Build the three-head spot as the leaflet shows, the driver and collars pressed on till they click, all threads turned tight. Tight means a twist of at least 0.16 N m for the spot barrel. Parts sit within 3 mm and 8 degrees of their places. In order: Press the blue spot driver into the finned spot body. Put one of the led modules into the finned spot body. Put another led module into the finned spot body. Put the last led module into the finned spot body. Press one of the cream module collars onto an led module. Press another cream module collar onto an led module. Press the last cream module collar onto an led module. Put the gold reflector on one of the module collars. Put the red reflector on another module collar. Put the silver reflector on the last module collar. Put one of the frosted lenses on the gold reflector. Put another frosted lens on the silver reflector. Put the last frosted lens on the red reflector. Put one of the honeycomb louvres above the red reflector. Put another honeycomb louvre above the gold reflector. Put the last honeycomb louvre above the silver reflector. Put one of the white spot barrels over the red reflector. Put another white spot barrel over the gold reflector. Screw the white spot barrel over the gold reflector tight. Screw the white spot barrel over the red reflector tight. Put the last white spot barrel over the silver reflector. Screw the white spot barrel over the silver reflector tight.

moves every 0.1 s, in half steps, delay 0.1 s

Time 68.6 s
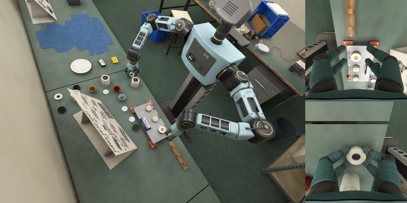C557 R503730454500600500586500552027t519479630i519522630m481522631r481478631e533655522 L571696322500600500415500448046t519531631i519469631m481468631r481531631e645629309

R503458499t499526487m500458474
R508428486t498523489
R515406467499502502500
R526402441500504500500
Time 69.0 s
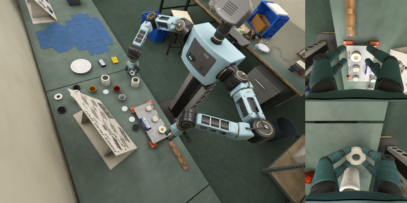C557 R504723453500600500586500551022t520482628i519520630m481522630r481479630e532653523 L571696322500600500415500448046t519531631i519469631m481468631r481531631e645629309

R538414418500506500500
R547438395500506500500
R553462385
R556484380
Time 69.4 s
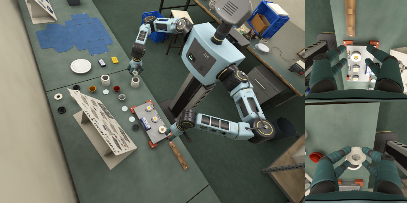C557 R510709439499600500587501549022t520482628i519520630m481522630r481479630e528657516 L571696322500600500415500448046t519531631i519469631m481468631r481531631e645629309

R559500379
R560508377500498500500
R561512378e488532376
R560512377500496500500t498522490m501458473r501541474e490514377
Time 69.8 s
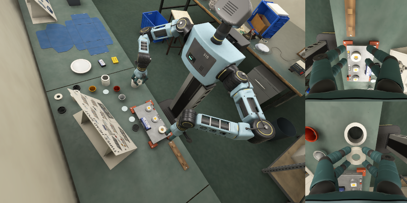C557 R519709418499600500587500549022t520482628i519520630m481522630r481478630e524666496 L571696322500600500415500448046t519531631i519469631m481468631r481531631e645629309

R559512379e496508379
R559510379
R559510379498498499500
R558508383
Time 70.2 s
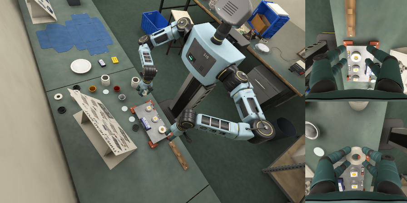C557 R528711397499600501587500550022t520482629i519520630m481522630r481478630e523669475 L571696322500600500415500448046t519531631i519469631m481468631r481531631e645629309

R554508390497498501500
R546510408497498501500
R536510428
R522510455
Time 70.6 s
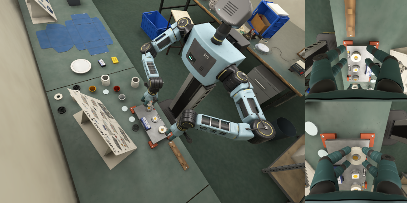C557 R537713379499600501586500551022t520482629i519520630m481522630r481478630e527668456 L571696322500600500415500448046t519531631i519469631m481468631r481531631e645629309

Ri501460476m501457473r501541474
R504502493i501460476m501457473r501541474
Ri501460476m501457473r501541474
Rt498522491i501461476m501457473r501542474
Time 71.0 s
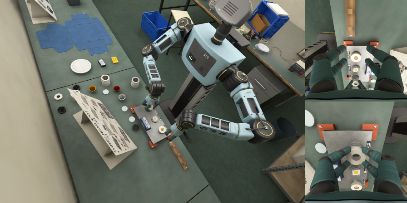C557 R539714375499600501586500551022t520482629i519520630m481522630r481478630e530668450 L571696322500600500415500448046t519531631i519469631m481468631r481531631e645629309

Ri501461476m501457473r501542474
R500500504i501461476m501458473r501542474
R499510506498498499500i501461475m501458472r501542473
R497522510i502461476m501458473r502542474
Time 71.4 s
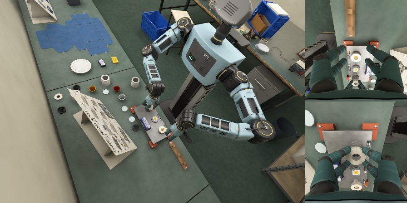C557 R539714375499600500586500551023t520482629i519520630m481522630r481478630e530668450 L571696322500600500415500448046t519531631i519469631m481468631r481531631e645629309

R497528510i502461476m502458473r502542474
R499526506i502461476m502458474r502542474
Ri502461476m502458473r502542473
Ri502461476m502458473r502542473
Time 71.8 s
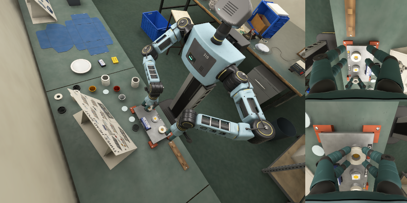C557 R538718376500600500585500552022t520481629i519520630m481522630r481478631e530669452 L571696322500600500415500448046t519531631i519469631m481468631r481531631e645629309

Ri502461476m502458473r502542473
R501500503i502461476m502458473r502542473
Ri502461476m502458473r502542473
Ri502461476m502458473r502542473
R501504503t497527486i502455468m502453464r502548464
R501512503t497528485i502454466m502452462r502549462
R501520503i502454465m502451461r502549462
R501526503t498529485i502454465m502451462r502549462 L501498503
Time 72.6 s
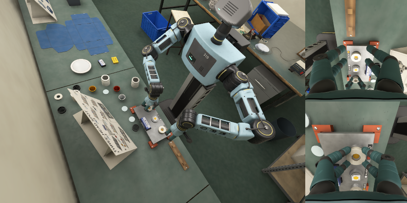C557 R538719376500600499586501552022t520481629i519520630m481522630r481478630e530670452 L571696322500600500415500448046t519531631i519469631m481468631r481531631e645629309

R501528503i502454466m502452463r502549462
Rt499530482i500454465m500452464r500548464
hold
hold
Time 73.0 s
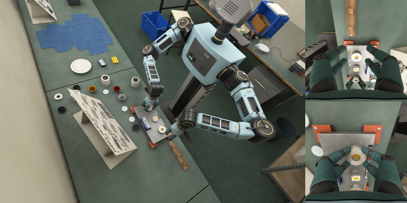C557 R538719376499600498585502552021t520483628i519520630m481522630r481479630e530670452 L571696322500600500415500448046t519531631i519469631m481468631r481531631e645629309

R502516501
R501506503
R502498501
R502494501
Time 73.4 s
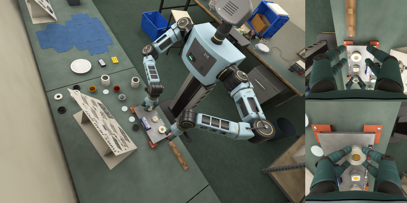C557 R538719376500600498585501552021t521483628i519520630m481522630r481479630e530670452 L571696322500600500415500448046t519531631i519469631m481468631r481531631e645629309

R502492501
hold
hold
Rt498522489i500462477m500460476r500540476
Rt499508497i500485495m500485495r500515495
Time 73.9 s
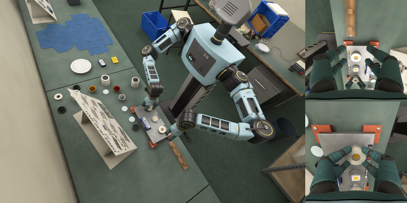C557 R538719376500600499586500552020t521483628i519520630m481522630r481478630e530670452 L571696322500600500415500448046t519531631i519469631m481468631r481531631e645629309

R502494501t500499500i500501500m500501500r500499500
Rt500497500i500503500m500503500r500497500
Rt500496500i500504500m500504500r500496500
Rt499490501i500508500m500508500r500492500
Rt498488502i500509500m500508500r500492500
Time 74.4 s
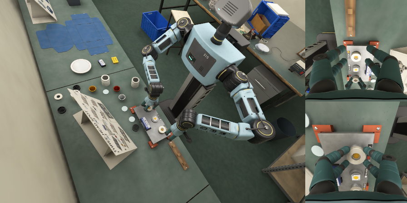C557 R538718376500600500586500552028t521479628i519524630m481525631r481475630e530669452 L571696322500600500415500448046t519531631i519469631m481468631r481531631e645629309

Rt498488502i500507500m500505500r500495500
Rt498495502i500503501r500498501
Rt499500501
R500496504
R501474505
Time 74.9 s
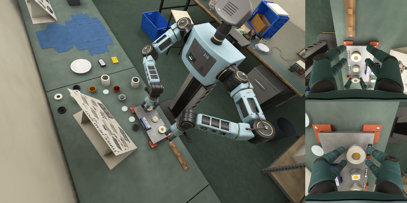C557 R538718375500600500585500552048t519467631i519532631m481532631r481468631e530669452 L571696322500600500415500448046t519531631i519469631m481468631r481531631e645629309

R505454515
R517454545
R531468581e472500562
R542484609e463496585
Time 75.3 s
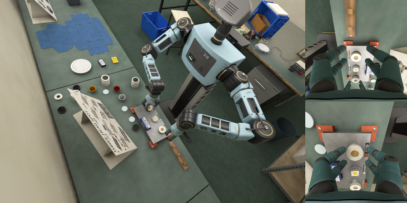C557 R539714376500600499586500552047t519469631i519531631m481532631r481468631e529668453 L571696322500600500415500448046t519531631i519469631m481468631r481531631e645629309

R546494621e462490594
R549500625e473494596
R548506622
R545510616
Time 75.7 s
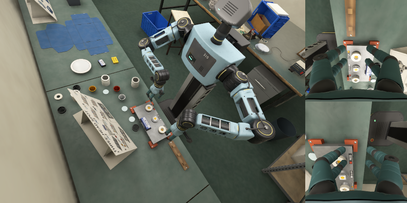C557 R546711396499600498586502552047t519469631i519531631m481532631r481468631e523668468 L571696322500600500415500448046t519531631i519469631m481468631r481531631e645629309

R541514604
R532516582
R522518560
R513514536
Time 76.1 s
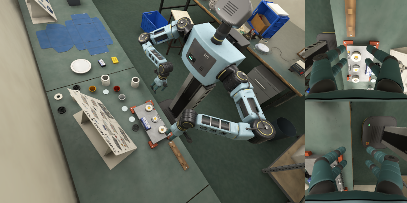C557 R553712411499600499586501552047t519469631i519531631m481532631r481468631e523669483 L571696322500600500415500448046t519531631i519469631m481468631r481531631e645629309

hold
hold
hold
hold
B502500501
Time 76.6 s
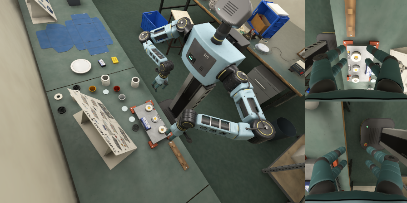C557 R555714417500600500586500552047t519469631i519531631m481532631r481468631e523669486 L571696322500600500415500448046t519531631i519469631m481468631r481531631e645629309

B508499504
B518498509
B528496514
B537495518
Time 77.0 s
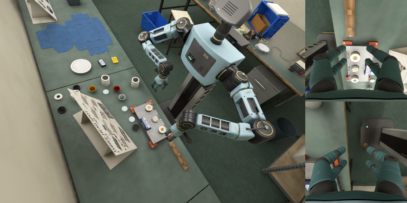C557 R553714415500600500585501553047t519469631i519531631m481532631r481468631e520669484 L570696320500600500415500447046t519531631i519469631m481468631r481531631e643629308

B544495522
B550495525
B555494528
B559493529
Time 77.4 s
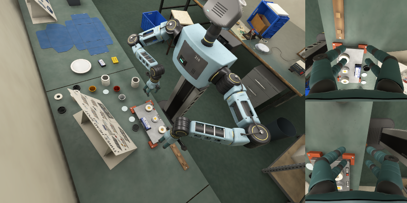C557 R538715404500600500582500558047t519469631i519531631m481532631r481468631e502669470 L560696310500600500419500442046t519531631i519469631m481468631r481531631e635629302

B561493530
B561494530
B559494530
B556494529
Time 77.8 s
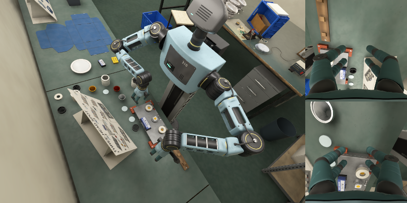C557 R518715386500600500576500564047t519469631i519531631m481532631r481468631e477669449 L549696294500600500424500435046t519531631i519469631m481468631r481531631e625629293

B551494526
B545495523
B538496519
B530496515
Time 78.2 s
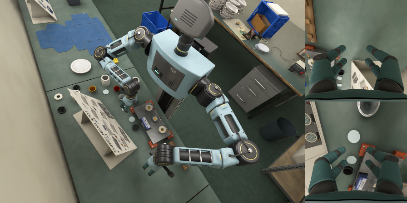C557 R503715369500600500571500570047t519469631i519531631m481532631r481468631e457669429 L540696280500600500429500430046t519531631i519469631m481468631r481531631e616629284

B521497510
B511499505
hold
hold
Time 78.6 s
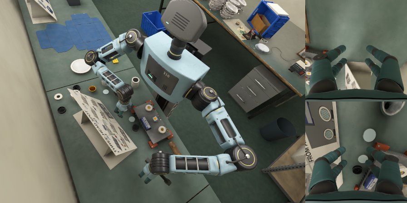C557 R497715361500600500569500572047t519469631i519531631m481532631r481468631e448669420 L537696273500600500431500427046t519531631i519469631m481468631r481531631e613629280

hold
hold
hold
hold
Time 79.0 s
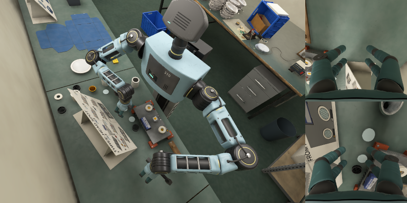C557 R497714361500600500569500572047t519469631i519531631m481532631r481468631e449669420 L538696274500600500431500427046t519531631i519469631m481468631r481531631e613629280

hold
hold
R483478508500512500500
R457456513500526500500
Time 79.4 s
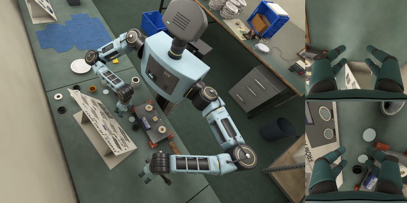C557 R497714361500600500569500572047t519469631i519531631m481532631r481468631e449669420 L537696273500600500431500427046t519531631i519469631m481468631r481531631e612629280

R425436523500546500500
R402432534500562500500
R386434543500570500500
R380436552500572500500
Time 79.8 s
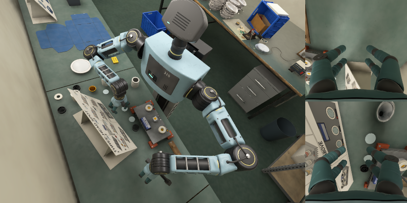C557 R487706364500600499583500556047t519469631i519531631m481532631r481468631e445664427 L537696273500600500431500427046t519531631i519469631m481468631r481531631e612629280

R382436559501568501500
R384438564501564501500
R384442567501556501500
R383450569501548501500
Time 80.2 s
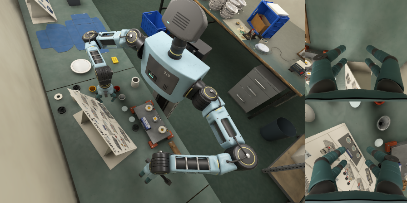C557 R467695373500600499598500519047t519469631i519531631m481532631r481468631e442653444 L537696273500600500431500427046t519531631i519469631m481468631r481531631e613629280

R377464563500538500500
R372482557501528501500
R368506541501518501500
R364524529501512501500
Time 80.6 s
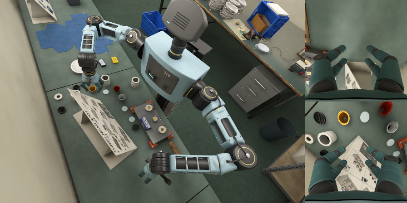C557 R447689383500600499600499495047t519469631i519531631m481532631r481468631e445640460 L537696273500600500431500427046t519531631i519469631m481468631r481531631e612629280

R364542514501510501500
R367552506500512503500
R370562500500518503500
R373566498500528503500
